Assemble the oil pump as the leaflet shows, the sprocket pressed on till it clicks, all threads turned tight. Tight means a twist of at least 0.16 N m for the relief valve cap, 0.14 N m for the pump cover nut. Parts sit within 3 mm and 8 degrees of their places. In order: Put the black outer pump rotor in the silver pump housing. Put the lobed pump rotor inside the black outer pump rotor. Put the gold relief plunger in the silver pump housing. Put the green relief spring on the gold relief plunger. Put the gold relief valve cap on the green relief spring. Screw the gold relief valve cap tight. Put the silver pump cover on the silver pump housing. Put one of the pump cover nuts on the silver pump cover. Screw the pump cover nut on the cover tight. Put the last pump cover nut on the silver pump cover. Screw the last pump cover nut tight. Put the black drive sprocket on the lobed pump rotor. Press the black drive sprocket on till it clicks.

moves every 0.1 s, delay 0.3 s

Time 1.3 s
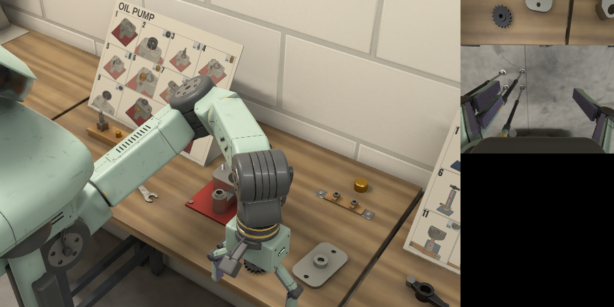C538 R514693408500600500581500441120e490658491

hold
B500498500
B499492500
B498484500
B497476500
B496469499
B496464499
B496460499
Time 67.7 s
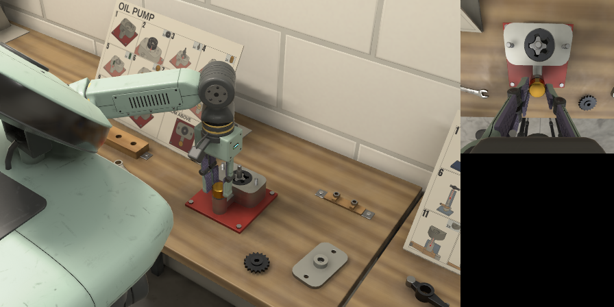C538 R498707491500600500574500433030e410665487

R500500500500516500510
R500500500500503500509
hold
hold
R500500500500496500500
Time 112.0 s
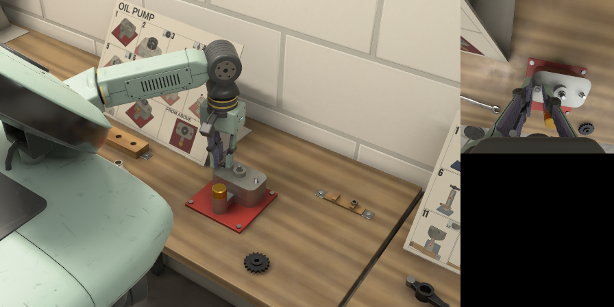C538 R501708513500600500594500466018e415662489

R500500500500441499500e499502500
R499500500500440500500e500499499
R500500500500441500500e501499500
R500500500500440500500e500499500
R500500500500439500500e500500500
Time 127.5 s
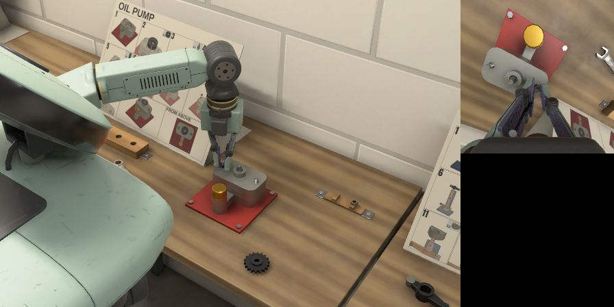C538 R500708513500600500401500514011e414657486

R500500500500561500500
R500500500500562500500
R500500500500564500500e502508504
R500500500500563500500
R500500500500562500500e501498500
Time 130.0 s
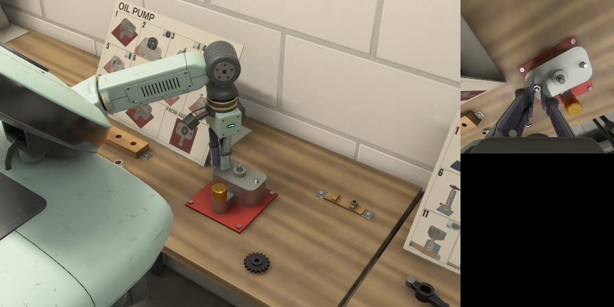C538 R500708513500600500541500409011e415669491

hold
hold
hold
hold
R500493499
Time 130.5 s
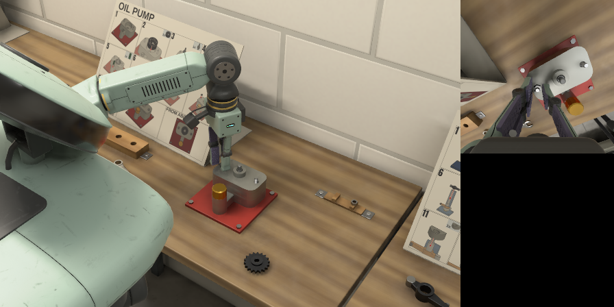C538 R500708513500600500540500408018e415669491

R501485499500499500504
R507472498500491500500
R515465497500479500500e517471498
R526473494500463500500e523467498
R534487491500450500500e527469498
R540499490500442500500
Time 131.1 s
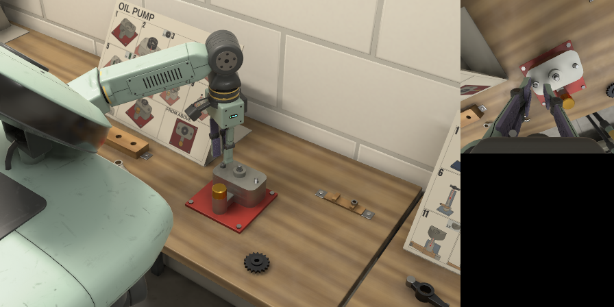C538 R502700512500600500548500412022e417665491

R540505491500441500500e532489505
R539507491500442500500e533499509
R539508491500442499500e534504510
R540507490501441499500e535501507
R539507490501442500500e535504506
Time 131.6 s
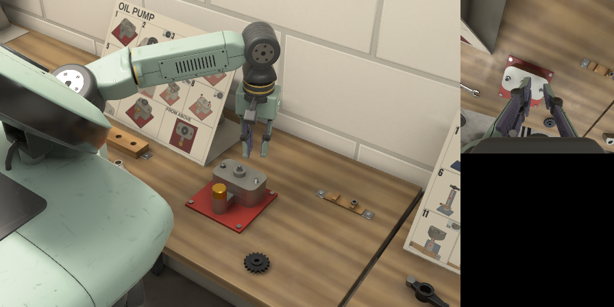C538 R520696508499600500599500484022e432652491

R540507490500441500500e537502504
R540508490500442499500e536505503
R540507490500440499500e536500500
R539507490501442499500e536503499
R539507491501442500500e537504498
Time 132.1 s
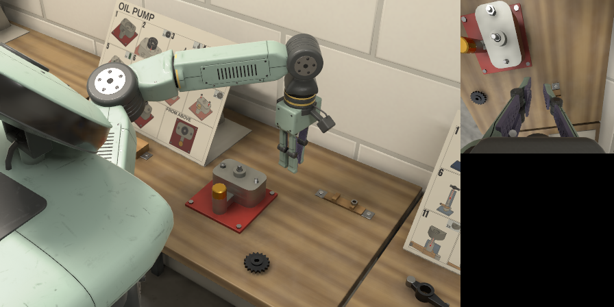C538 R539700503499600500572501569022e450653494

R539510490500442500500
R538511491500443499500e535500493
R537514490501445499500e534511496
R530520493501456499500
R522524495500468500500
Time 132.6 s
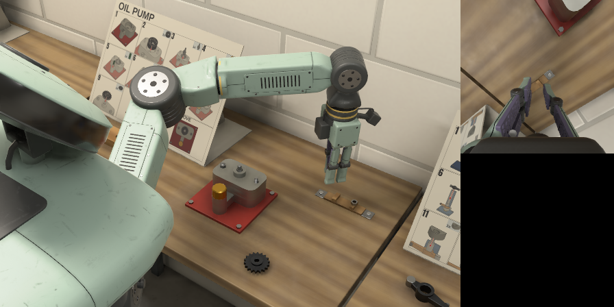C538 R561704497499600499466500594022e470654493

R510520498500483500500
R504514499500493499500
R500507500
hold
hold
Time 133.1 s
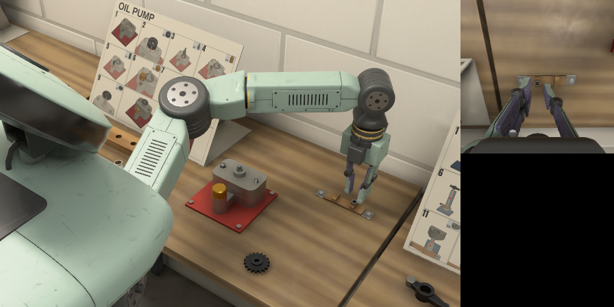C538 R573714494499600500420500559022e483659491

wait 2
R500506500
R500512500
R499514500
R500511500
R500506500
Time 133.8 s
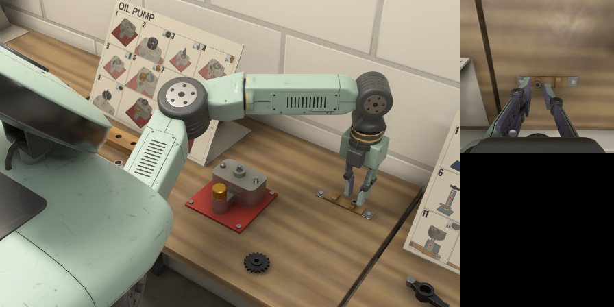C538 R573716494500600500419500559022e482660492

hold
hold
R500500500500500500478
hold
hold
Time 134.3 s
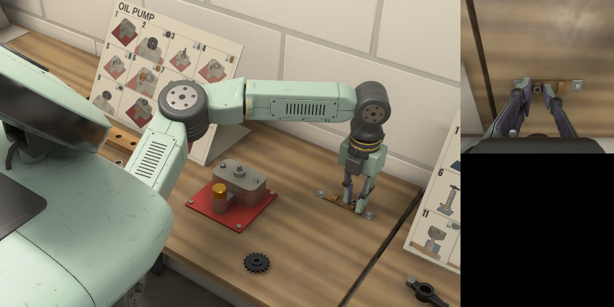C538 R573720494500600500419500559022e482662493

hold
hold
hold
hold
hold
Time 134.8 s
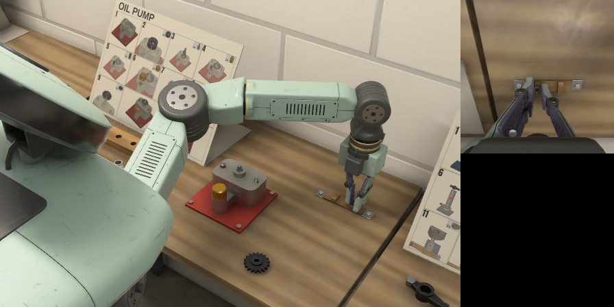C538 R573720494500600500419500559012e482662493

hold
hold
R499494500
R497487500500497500500
R487478501500487500500
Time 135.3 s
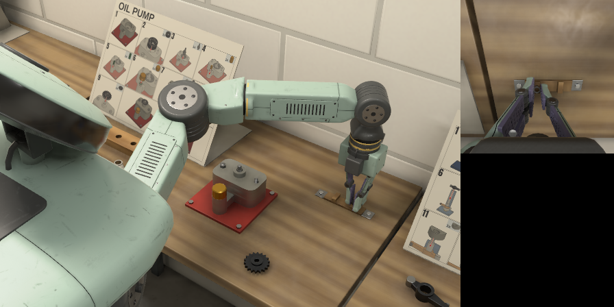C538 R573720494500600500419500559011e482662493

R476473502500476500500e477484501
R462472504500463500500e465489505
R454477504499455501500e458490505
R449481506499448501500e452495506
R447483505499446501500e451495503
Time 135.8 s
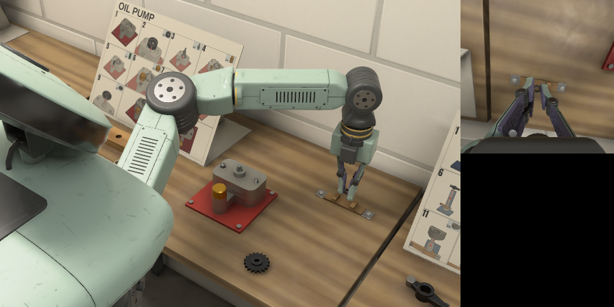C538 R566711495501600500408501539011e477657493

R446485505500445501500e450501502
R447488505500447501500
R448491505499448501500
R451495504499450500500e452485485
R459503503499458500500e461501492
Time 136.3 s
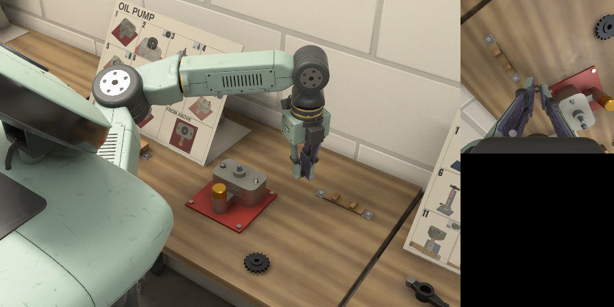C538 R540702497501600501413501451011e453655495

R470510503499469501500e472510498
R484512502499483501500e485510501
R494511501
hold
hold
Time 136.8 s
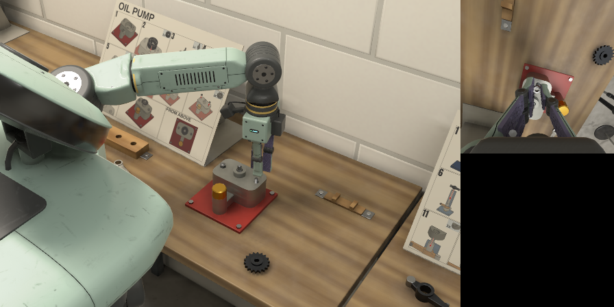C538 R519702500500600500467500406011e431653491

R500500500
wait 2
R500502500
R500505500
R500506500
R500505500
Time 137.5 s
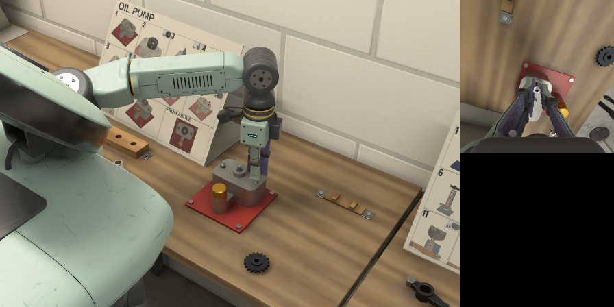C538 R519705500500600500469500405011e429654491

R500505500
R500505500
hold
hold
R500501500501522500500
